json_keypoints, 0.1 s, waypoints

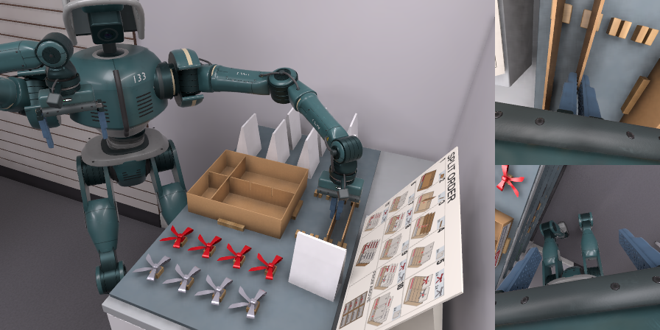R 330 -123 307, 0 0 -100, 0 -100 0, 110. L 558 484 63, 0 1 -100, -70 -71 0, 5. Base. Camera 1239 -61 778, -77 32 -55, 37 93 1
{"right": {"points": [330.4, -123.0, 426.9, 330.4, -57.9, 306.9, 330.2, -187.9, 306.8]}, "left": {"points": [558.2, 483.1, 183.4, 549.7, 474.9, 63.4, 567.0, 492.5, 63.5]}, "base": [0.0, 0.0, 0.000]}

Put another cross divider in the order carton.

{"left": {"points": [558.3, 484.5, 183.5, 551.0, 476.9, 63.5, 565.2, 491.0, 63.4]}, "base": [0.1, -0.1, 0.000]}
